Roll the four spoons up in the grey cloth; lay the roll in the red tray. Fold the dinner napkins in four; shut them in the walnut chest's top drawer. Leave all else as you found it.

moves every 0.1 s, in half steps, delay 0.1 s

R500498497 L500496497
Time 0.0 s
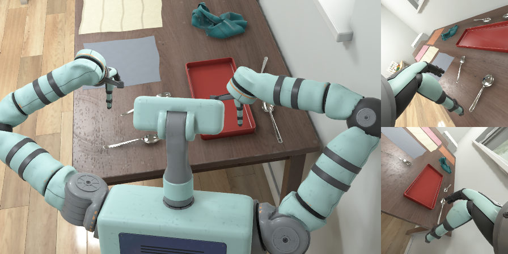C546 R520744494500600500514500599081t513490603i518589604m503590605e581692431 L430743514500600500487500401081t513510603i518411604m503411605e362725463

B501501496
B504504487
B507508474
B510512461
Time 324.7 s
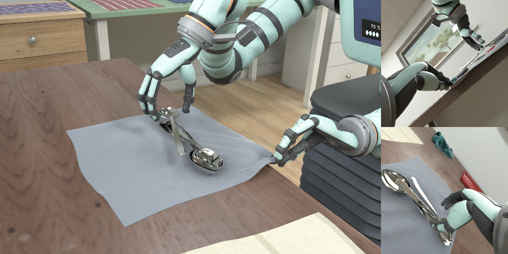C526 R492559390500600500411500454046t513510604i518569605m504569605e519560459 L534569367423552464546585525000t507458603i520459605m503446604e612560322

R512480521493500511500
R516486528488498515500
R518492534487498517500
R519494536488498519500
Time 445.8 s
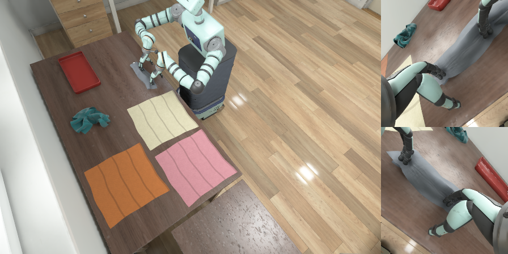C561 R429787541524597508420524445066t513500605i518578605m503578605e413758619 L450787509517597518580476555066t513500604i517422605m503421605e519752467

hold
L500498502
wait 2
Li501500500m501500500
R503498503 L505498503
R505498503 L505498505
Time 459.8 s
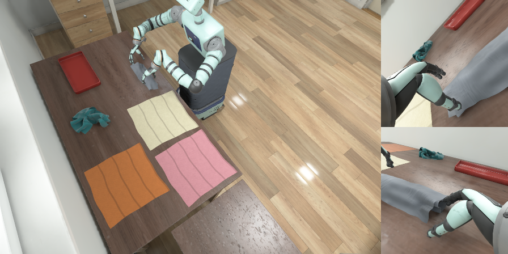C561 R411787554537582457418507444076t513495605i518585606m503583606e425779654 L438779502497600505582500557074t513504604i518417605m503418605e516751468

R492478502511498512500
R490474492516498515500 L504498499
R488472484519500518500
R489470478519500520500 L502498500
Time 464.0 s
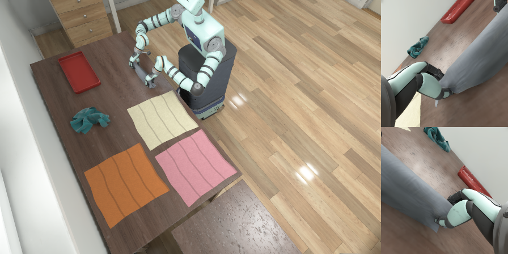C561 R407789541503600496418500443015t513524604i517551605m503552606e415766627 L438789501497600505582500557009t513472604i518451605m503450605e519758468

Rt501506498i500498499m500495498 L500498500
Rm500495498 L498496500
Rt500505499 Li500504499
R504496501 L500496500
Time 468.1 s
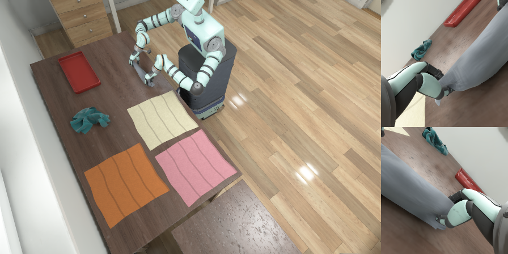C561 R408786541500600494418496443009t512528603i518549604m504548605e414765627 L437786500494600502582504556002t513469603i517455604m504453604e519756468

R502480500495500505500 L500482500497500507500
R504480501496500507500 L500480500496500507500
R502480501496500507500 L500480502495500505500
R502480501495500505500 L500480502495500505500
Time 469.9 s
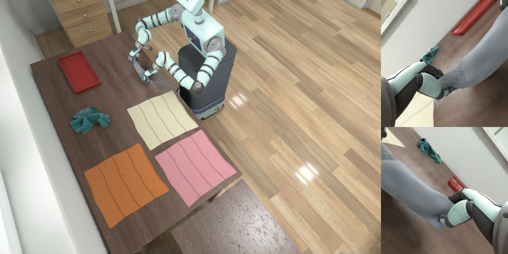C561 R407778541491599487419485444006t512529603i518549604m504547605e414763628 L436778499485599496582515556002t514468603i518455604m504453604e519754467

R502488501499502502500 L503488497499500502500
R502490501 L503486497
R500488502499500502500 L504486499499500502500
R500486502497500505500 L502484500497500503500
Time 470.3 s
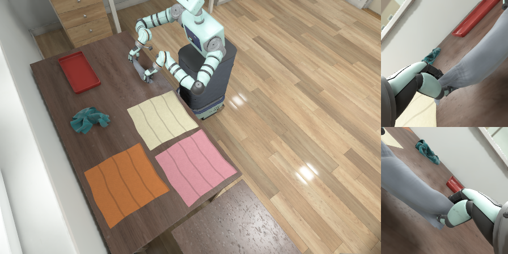C561 R407777541489599487419484444006t512529603i518549604m504547605e413763628 L436776498483598495581517556002t514468603i518455604m504453604e520753467

R502486501497500505500 L500484500497500503500
R502484501497500505500 L500482502497500505500
R500482502 L502480501
R502484501499500502500 L502480500497500505500
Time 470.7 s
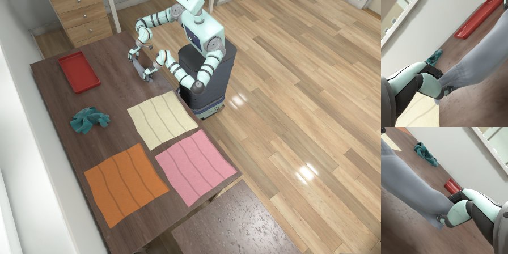C561 R407774541486598484419480445006t512529603i518549604m504547605e413762629 L436773498480598493581520555002t514468603i518455604m504453604e520752466

R502484501497500505500 L502482500
R502484501497500505500m500496499 L502484501499500502500
R502488501 L502486501499498502500
R500490500 L502488501499498502500
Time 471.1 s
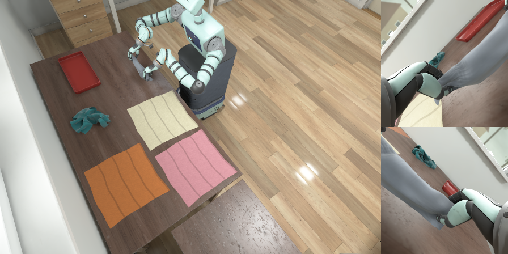C561 R407772541483597483420477445006t512529603i518549604m504547605e413761629 L436770498478597492580523555002t514468603i518455604m504453604e519751466

Rt501508498i500496499
hold
hold
R502496501499500502500m500496498
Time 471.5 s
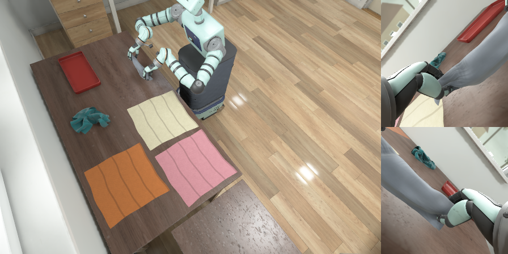C561 R406771541483597483420477445006t512529603i518549604m503546605e413761628 L436769498477597491580524555002t514468603i518455604m504453604e519750466

hold
R502496501500500500500
hold
hold
B501498500
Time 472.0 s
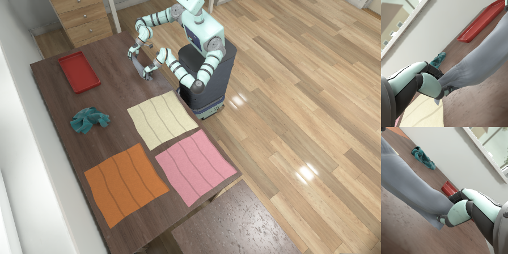C561 R406771541483597482420476445006t512529604i518549604m503546605e413761628 L436769498477597491580524555002t514468603i518455604m504453604e519750466

B505490500
B509480500
L493498506 B514470499
R494500510t501508498 B518461499
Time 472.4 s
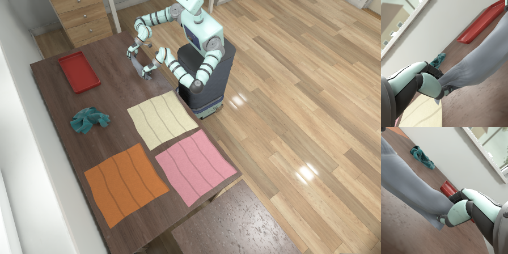C561 R403770542482597483420476445005t512529604i518549604m503546605e409761631 L433769499477597491580524556002t514468603i518455604m504453604e515750469

B522453499
B525447499
Ri499495499 B526444499
B527442499
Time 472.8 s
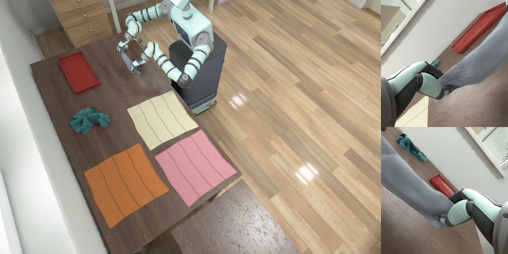C561 R383771555483597482420476445005t512530604i518549604m503546605e390761643 L412769511477597491580524555002t514468603i518455604m504453604e495750480

Rt501509497m500496498 B527442499
B526444499
B524448499
Ri500494498 B522454499
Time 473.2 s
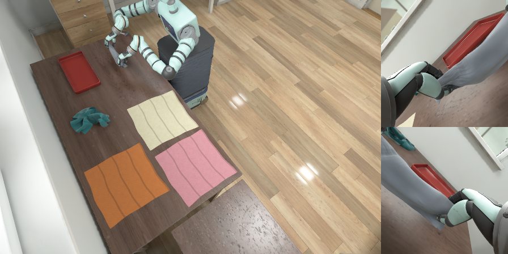C561 R359771570483597482420476445005t512529604i517549605m503545605e366761657 L388769526477597491580524555002t514468603i518455604m504453604e471750494

B518461499
B514470499
B509480500
Rm501496499 B504491500
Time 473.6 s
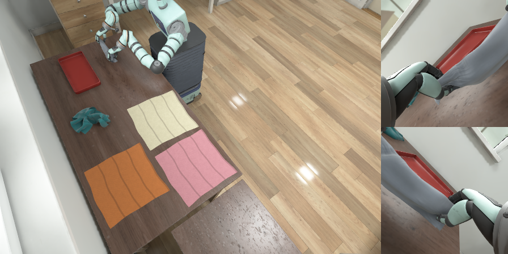C561 R341771580483597482420476446005t512530604i518549605m503545605e349761668 L370769537478597491580524555002t514468603i518455604m504453604e454750504

hold
hold
hold
Rt501508498
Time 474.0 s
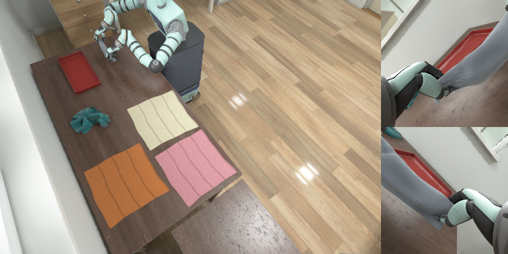C561 R340771581483597483420476446005t512530604i518549605m504544605e347761669 L369769538477597491580524555002t514468603i518455604m504453604e452750506

Ri500495499
Rt501507498
Rt501507498i500496499m500497499
Rt501505499i499497499
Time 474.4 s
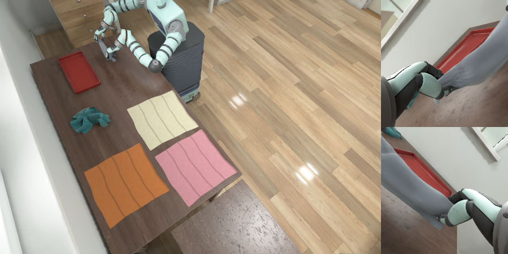C561 R340771581483597482420476446005t512529604i518549605m504544605e347761669 L369769538477597491580524555002t514468603i518455604m504453604e452750506

Rt501504499i499498499m500498499
Rt501503499
hold
Ri500499500
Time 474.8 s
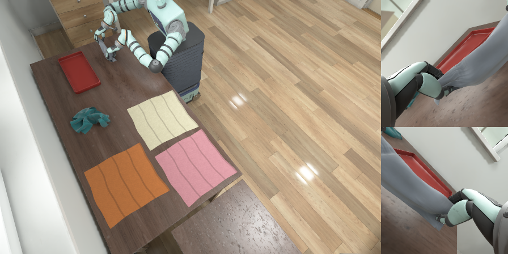C561 R340771581483597483420476446005t513529604i518549605m503544605e347761669 L369769538477597491580524555002t514468603i518455604m504453604e452750506

R500496498t501507498i500496499m500497499 L500496500
R495496495t501511497i500493498m500496498 L495496495
R485494489499500502500 L485494489499500502500
R478494485 L478494485
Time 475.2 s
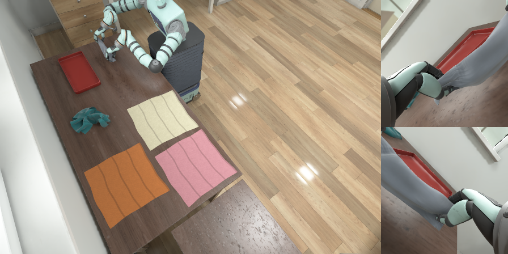C561 R339771581483597483420476446004t513529604i518549605m503543605e347761669 L368769537477597491580524555002t514468603i518455604m504453604e452750506

R471494480497500503500 L471494480497500503500
R464494476497500505500t501510497 L466494475497500505500
R461494472497500505500 L463494472497500505500
R460492470497498505500 L463494472497500505500
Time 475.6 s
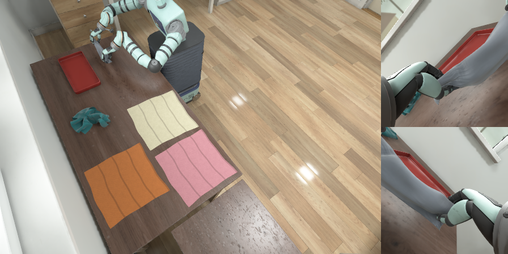C561 R332771576481596481420473446003t513530604i518549605m503543605e347761666 L361769532475596489580526554002t514468603i518455604m504453604e450751507

R461492472497498505500 L463492472497500505500
R461492472495500505500 L463492472497500507500
R463492472495500505500 L463492474496500507500
R463494472497500505500 L463494474
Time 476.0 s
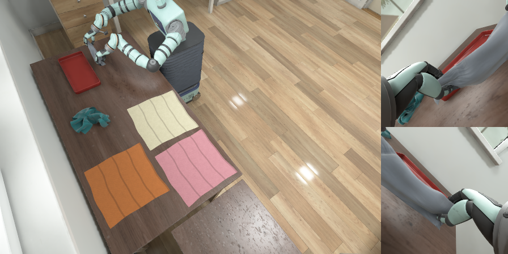C561 R323770569478595479421470446003t512530604i518549605m503543605e347760662 L352768526472595488579530554002t514468603i518455604m504453604e447751509

R461494472497500505500 L463494472497500505500
R461496472495500505500 L463496472497500505500
R461496472495500505500 L463496472495500505500
R461498472497500505500 L461498472496500507500
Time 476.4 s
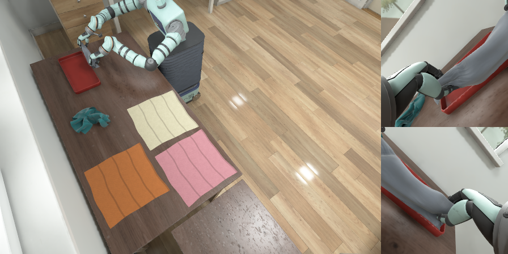C561 R313769562475594477422466447003t512530604i518549605m503543605e348759656 L343768519470594486578533553002t514468603i518455604m504453604e443751511

R461498472497500505500 L461500474497500507500e477494516
R461500472496500507500 L461500472497500505500e475492516
R461500474 L461498472495500505500e472494521
R461502474497500505500 L461500474496498507500e470496523
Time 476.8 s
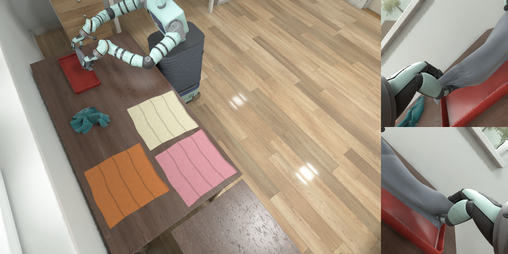C561 R304770556472593475424462448003t512530604i518549605m503543605e348757650 L334769513467593483577537552002t514468603i518455604m504453604e438750514

R461498474496500507500 L461498474497500507500
R463500474495500505500 L463502474497500505500
R466502475495500505500 L466502475497500505500
R471506480 L471504480497500505500
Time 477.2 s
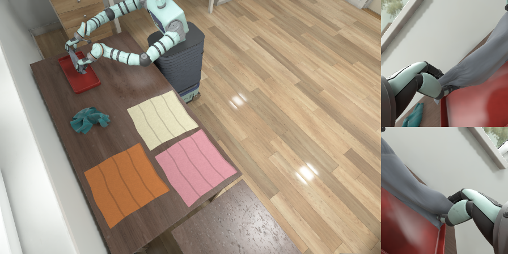C561 R294771549469591472425459449003t512530604i518549605m503543605e350754643 L324770506463591481575541552002t514468603i518455604m504453604e432748519

R478506487497500505500 L478506487497500505500
R486508491 L488510491
R492512494 L492514494499500502500
R495514497 L495514497499500502500
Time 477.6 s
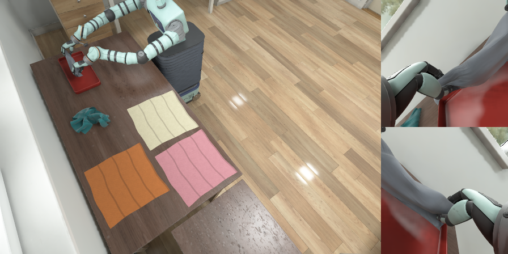C561 R289774545467590471426456449003t512531604i518549605m503543605e352753638 L318772502461590479574544551002t514468603i518455604m504453604e428748523

R498514499499500502500 L498514499499500502500
R500514498 L500512498
R502512501 L502512501
R505508505 L505510503
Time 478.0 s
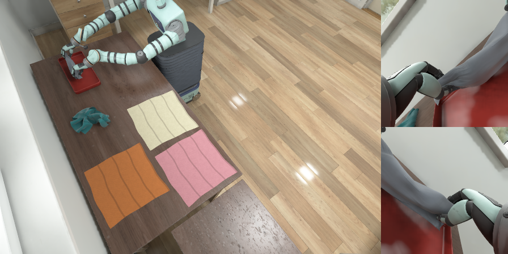C561 R287778544466589470427455449003t512531604i518549605m503543605e353754636 L317776501460589479574545551002t514468603i518455604m504453604e427749525

R508506506 L507508504
R510504506500500498500 L510506506
R510506506 L510506506
R510506506 L510506506502500500500
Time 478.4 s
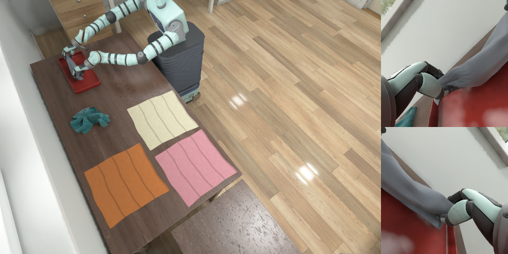C561 R288780544466589470426455449003t512531604i518549605m503543605e354755636 L317779501460589479574545550002t514468603i518455604m504453604e427751525

R510506506502500500500 L510506506501500498500
R508504506 L510506506
R510504506501500498500 L510506506501500498500
R510504508 L510504506
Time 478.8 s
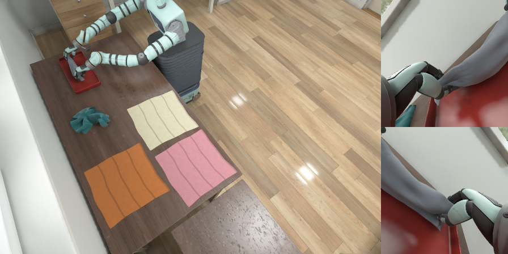C561 R289783545467590471426456449003t512531604i518548605m503543605e353757638 L319782502461590479574544551002t514468603i518455604m504453604e428752524

R510502508501500498500 L510504508501500498500
R510500506503500495500 L512504507503500497500
R510500506503500495500e500492498 L512502506503500495500
R512500507503500497500 L510502506503500495500
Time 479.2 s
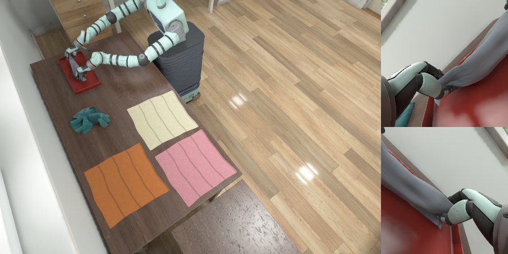C561 R290784546469591472425459449000t513533603i518546604m503543605e353758639 L320783503463591481575542552002t514468603i518455604m504453604e429754524

R510500508503500497500m501496499 L510500508
R510500508503500495500 L510500508503500497500
R510500508503500495500 L510502506503500495500
R510500508503500495500t501508497i499495498 L510502506503500495500
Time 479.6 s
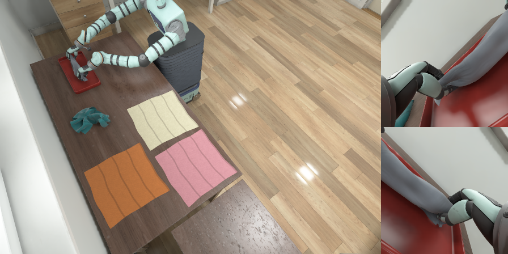C561 R292785548472592474424462448000t513533603i518546604m504542605e352757640 L322784505465592483576538553002t514468603i518455604m504453604e430754523

R510500506 L510502508
R507500504501500498500 L510502506501500498500
R507500504 L507500504501500498500
R507498503501500498500 L505498503501500498500
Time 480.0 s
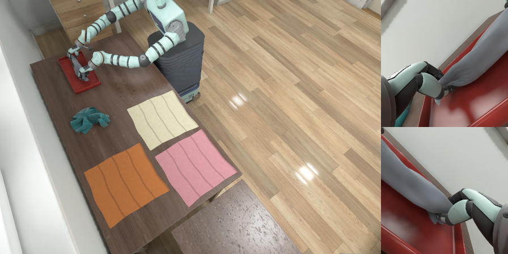C561 R294786549474594476423465447000t513533603i517546604m504542605e352758641 L323786506468593484577535553002t514468603i518455604m504453604e431754522

L505498503
hold
hold
R503496503
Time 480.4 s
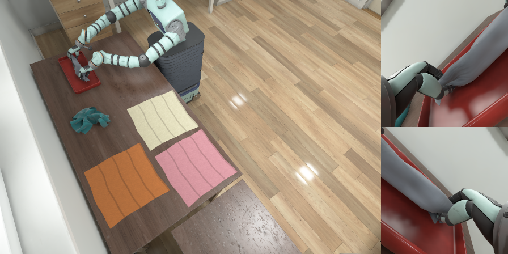C561 R294786549475594477422466447000t513533603i517546604m504542605e352758641 L324786506469594485577534553002t514468603i518455604m504453604e431754522

hold
hold
R502496501
Rt501504499i500499500m500501499 Lt500498499i499500500m500498500
R502496501501500498500t500490501i501512502m499514501 L502498501501500498500t499510502i500488502m499487502
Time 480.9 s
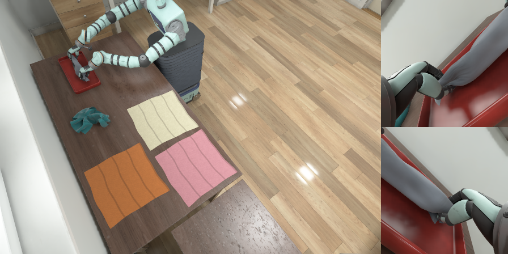C561 R294786549475594477422466447000t513532603i517546604m504542605e352758641 L324786506469594485577534553002t514468603i518455604m504453604e431754522

Rt500478501i501523501m499526500 L502496501t499522501i500477501m500479501
R502494501501500498500t500475501i500524500m500522500 L502494501501500496500t499523501i500476500m500483500
R502494501503500495500m500516499 L502494501503500495500t500517500m500486499
Rm500508500 L502494501503500497500
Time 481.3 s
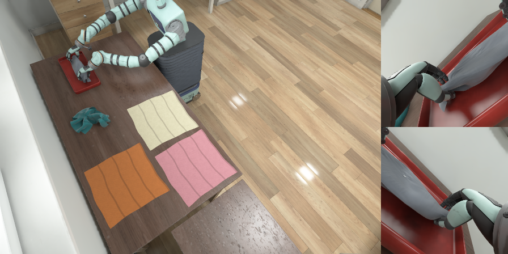C561 R294786549477595478422468446036t513516605i518565606m503563606e352757640 L324786506471595486578532554036t513485605i518436606m504436606e430754523

R503496503503500497500i500502500m500505500 L502494501501500498500i500498500
R503494503503500497500 L502496501501500498500
R502494501501500496500 L504496501503500495500
R502494501501500496500 L504496501503500495500
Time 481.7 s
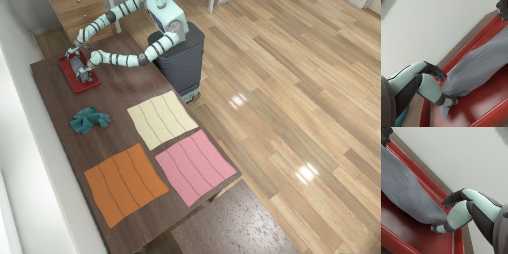C561 R294786549479596480421472446052t513507605i518572605m503571606e352756639 L324786506473596488579529554052t513493604i518429605m503429605e429753524

R502494501503500497500 L502494501501500498500
R503494503503500497500 L502492501501500498500
R505492503501500498500 L505492503501500498500
R505486503 L505488503501500498500e493486504
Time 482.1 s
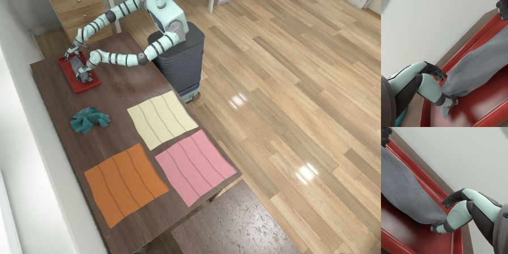C561 R294786549482597482420475445053t513507605i518572605m503572605e353754637 L324785506476597490580525555052t513493604i518429605m503428605e428752524

R505482503 L505482503e495486503
R505480503 L507480503e497492503
R507480504 L507480504
R510476508 L510476506
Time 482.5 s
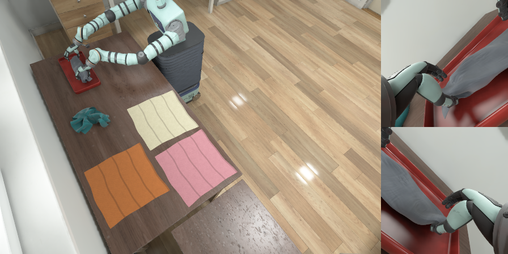C561 R294783549483597482420475445053t513507605i518572605m503572605e352753638 L324783506477597490580524555052t513493604i518429605m503428605e428749524

R513474511 L514474509
R520470514 L520470514
R524468517 L524466517
R527466518 L527466518
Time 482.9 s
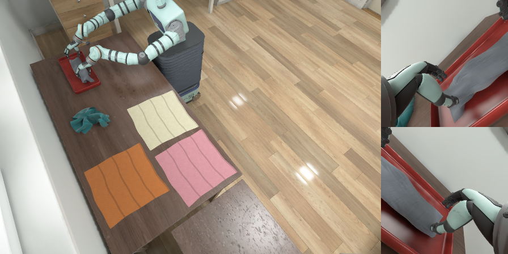C561 R297778551483597482420475445053t513507605i518572605m503572605e351753641 L326778508477597490580524555052t513493604i518429605m503428605e430748521

R527466518 L527466518
R526468516 L526468516
R524470515 L524470517
R517476512 L519476512
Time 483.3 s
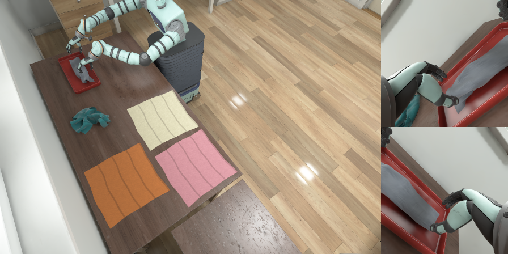C561 R302771554482597481420475445053t513507605i518572605m503572605e349753645 L332771511477597490580525555052t513493604i518429605m503428605e434747517

R512482509 L512484509
L507492504
hold
L502496501
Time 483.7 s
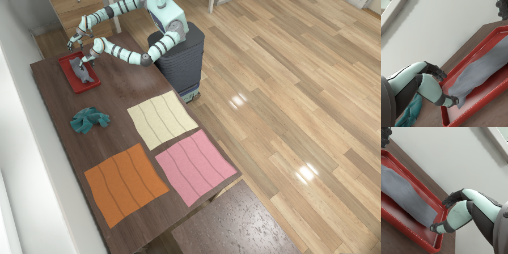C561 R305768556483597482420475445053t513507605i518572605m503572605e348752647 L334768513477597490580524555052t513493604i518429605m503428605e435746516

hold
hold
hold
R497498507496498499500 L507496503
R489500513491496498500 L511494504
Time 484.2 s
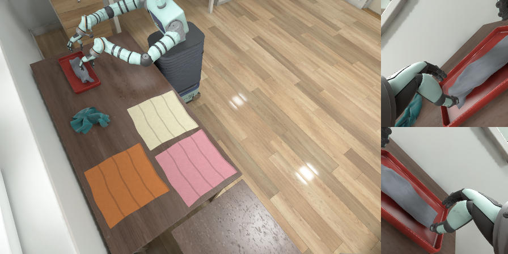C561 R305768556483597481420475445053t513507605i518572605m503572605e348752647 L335768513477597490580524555052t513493604i518429605m503428605e435746516

R477504524483494496500e492510535 L516492507
R466508530476490495500 L521492510
R459510534472490496500 L525492511
R457508537470490497500 L527490508
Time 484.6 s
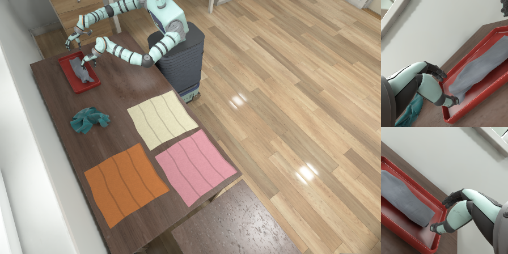C561 R298770561487594467423470444053t513507605i518572605m503572605e347755655 L338767515477597490580524555052t513493604i518429605m503428605e438747514

R457508537470488495500 L527490508
R457510537470488495500 L527492508e514494491
R459512536470490497500 L527492510
R459510536470490497500 L527490510
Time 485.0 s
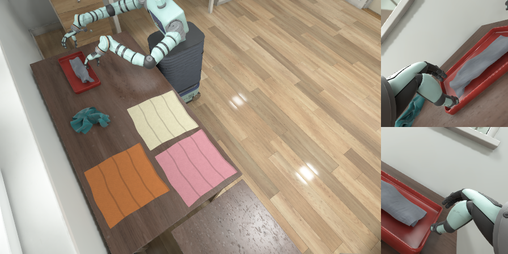C561 R288772568495584446426460446053t513507605i518572605m503572605e347760665 L343766516477597490580524555052t513493604i518429605m503428605e442747511

R459510534470490495500 L525490509
R462508529474492496500 L522492507
R472506523481494498500 L517494504
R485502514488496501500 L513494503
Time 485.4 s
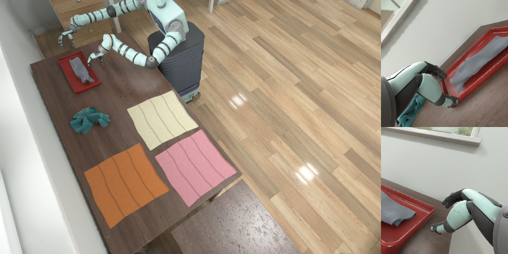C561 R279775575502571430428452450053t513507605i518572605m503572605e348764667 L348764518477597490580524555052t513493604i518429605m503428605e445746509

R496500507494498499500
hold
hold
R506496499500500502500
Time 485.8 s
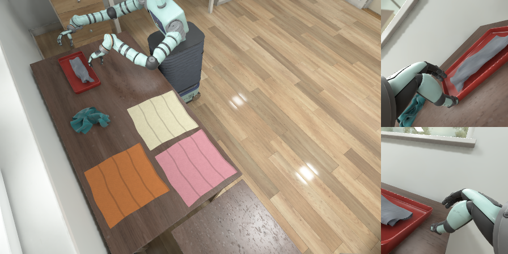C561 R277775576503568427428450451053t513507605i518572605m503572605e349765666 L349764518477597490580524555052t513493604i518429605m503428605e446746508

hold
R509494502 L507496503
R516490507502502501500 L513494501499498502500
R531486511507504503500 L521492501499494502500
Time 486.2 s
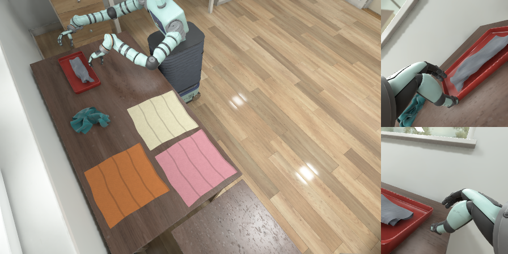C561 R278775576502569427429450451053t513507605i518572605m503572605e349766666 L350764518477597490580524555052t513493604i518429605m503428605e446746508

R547480516512506506500 L532490505499490502500
R560476521514508507500 L540488505497488503500
R569474521514508507500 L544488504495488503500
R570474521514506507500 L546490504495486503500
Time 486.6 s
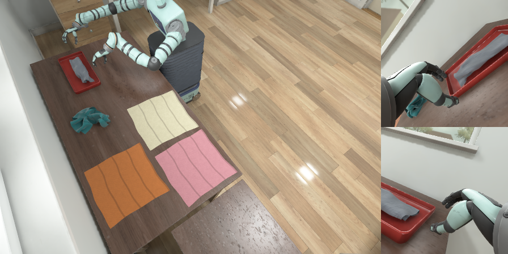C561 R289771580495575434428451450053t513507605i518572605m503572605e348764679 L357762519476596486575528560052t513493604i518429605m503428605e449746506

R569476521516506507500 L546488504497486503500
R567476522516508507500 L546488504497486503500
R567474522516510507500 L546488504495486505500
R569472523516508507500 L546488504495486505500
